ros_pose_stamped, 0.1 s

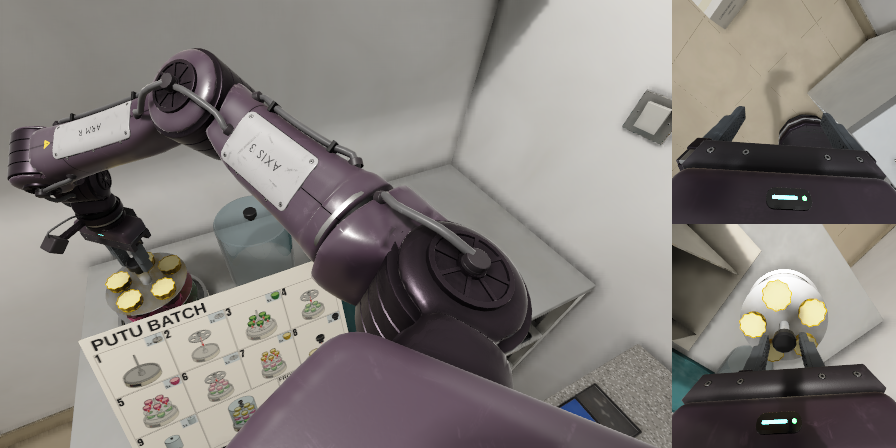R 635 -299 216, 0 0 -100, 99 13 0, 42. L 557 264 84, 10 0 -99, 0 -100 0, 110. Base. Head -66 45. Camera 90 -75 749, 28 -65 -70, -92 -40 0
right_pose: {position: {x: 0.6350, y: -0.2994, z: 0.2158}, orientation: {x: -0.659, y: -0.752, z: 0.000, w: 0.000}}
right_gripper: {position: 0.0419}
left_pose: {position: {x: 0.5570, y: 0.2640, z: 0.0838}, orientation: {x: 0.999, y: 0.000, z: 0.052, w: 0.000}}
left_gripper: {position: 0.1100}
base: {forward: 0.0000, left: 0.0000, turn_left: 0.000}
head: {pan: -1.157, tilt: 0.779}

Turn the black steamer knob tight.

right_pose: {position: {x: 0.6353, y: -0.2995, z: 0.2157}, orientation: {x: -0.660, y: -0.751, z: 0.000, w: -0.001}}
right_gripper: {position: 0.0219}
left_pose: {position: {x: 0.5570, y: 0.2642, z: 0.0837}, orientation: {x: 0.999, y: 0.000, z: 0.052, w: 0.000}}
base: {forward: 0.0000, left: 0.0001, turn_left: 0.000}
